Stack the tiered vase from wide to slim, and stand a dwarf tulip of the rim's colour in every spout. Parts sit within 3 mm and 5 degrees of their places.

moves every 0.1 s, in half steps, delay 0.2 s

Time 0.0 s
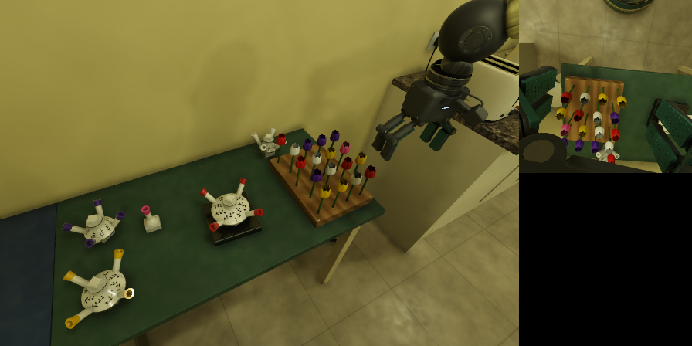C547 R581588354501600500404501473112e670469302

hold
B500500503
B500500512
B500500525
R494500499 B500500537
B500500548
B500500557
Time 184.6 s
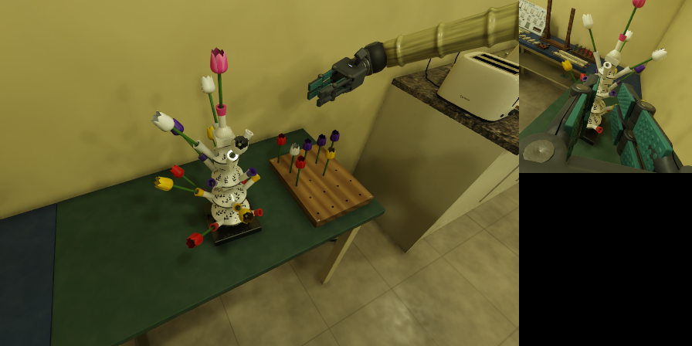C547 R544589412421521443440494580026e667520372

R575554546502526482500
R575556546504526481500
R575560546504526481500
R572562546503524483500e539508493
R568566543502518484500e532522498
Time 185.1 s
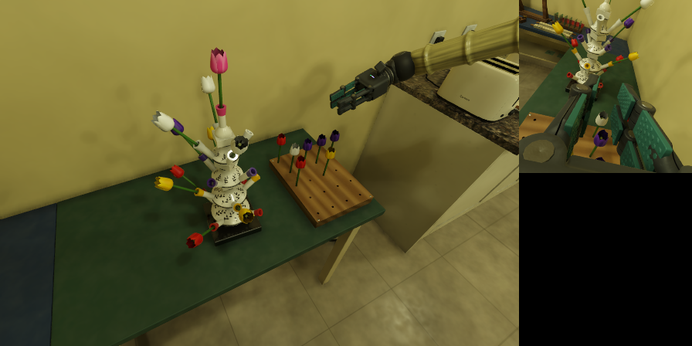C547 R567606427414537465462500592026e683520369

R564570541500510490500e517532503
R561574541501504497500e502546511
R555580538
R550584534
R539588529
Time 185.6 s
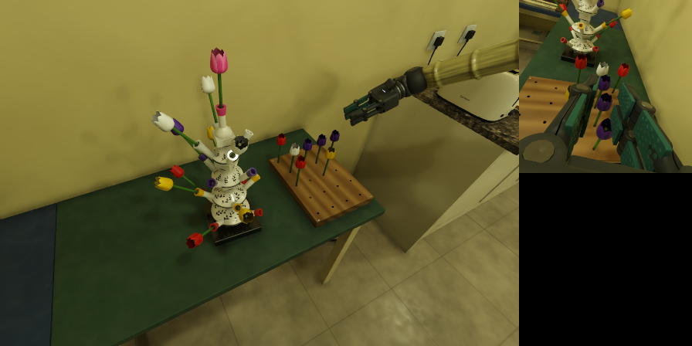C547 R584623438414543473470501595026e687527370

R526594524
R504594517
R490586510
R479562502
R478536496
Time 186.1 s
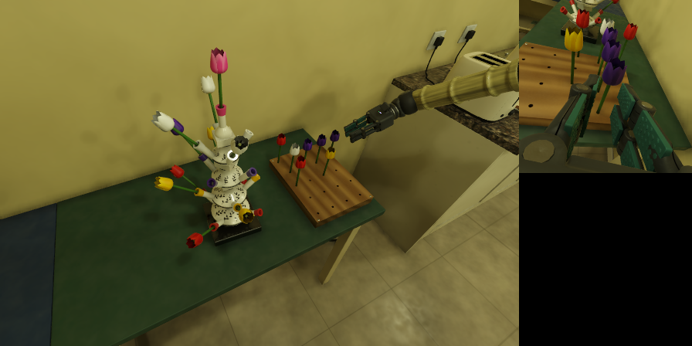C547 R591649445414542472470502595026e681546374

R483514497
hold
R496498498
hold
R496500498
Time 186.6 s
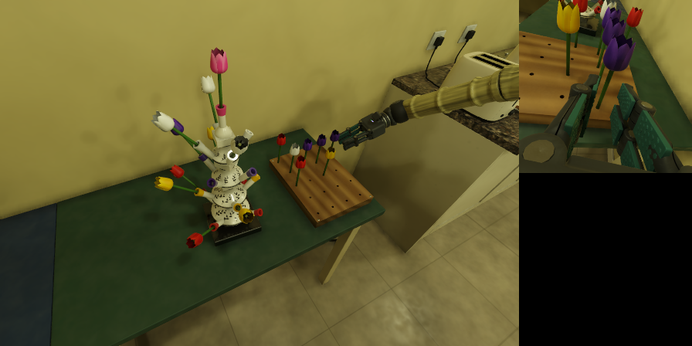C547 R587656445414542473470501595026e675554376

R481506493
R466514489
R454522485
R451524485
R459518486
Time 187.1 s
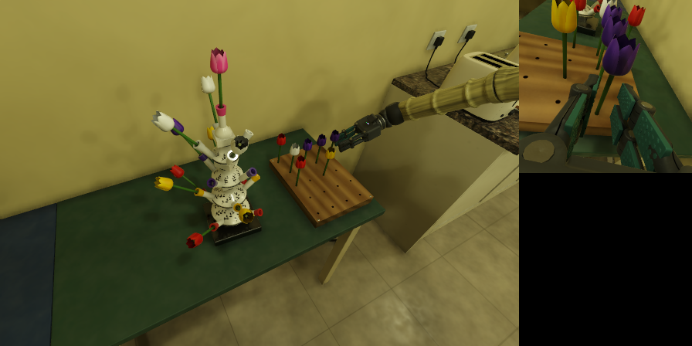C547 R581659443414543473470501595026e671556376

R477510491
R491504494
R496500498
hold
R496498498500500500474
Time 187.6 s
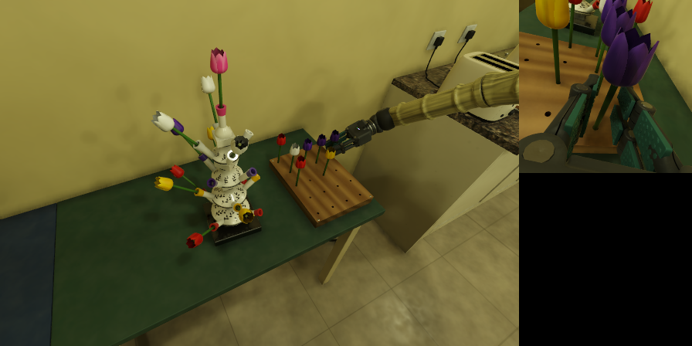C547 R575662441414542473470501596026e668557377

hold
R502498499
hold
hold
hold
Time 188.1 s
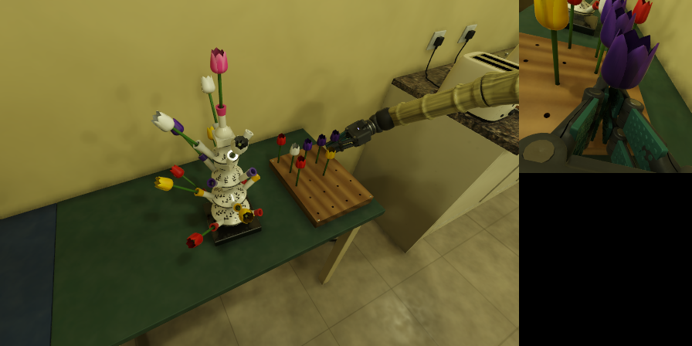C547 R574662441414542473470501595005e667557377

R500486500
R500472500
R501450497
R501432494
R510428469
R518430442
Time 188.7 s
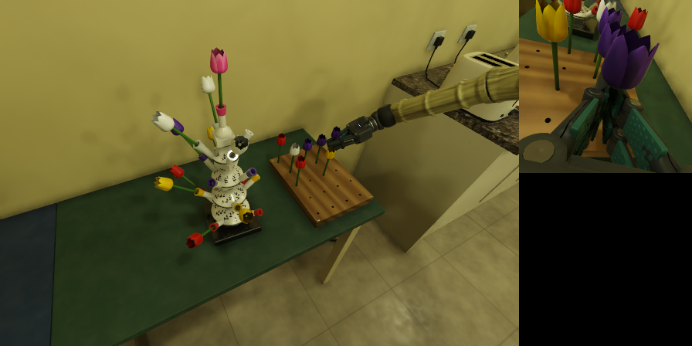C547 R574657441413542473471501596005e670553376

R517432426498500497500
R509436417497500492500
R498438412498502487500
R493442408497506481500e538406467
R486444408497506478500
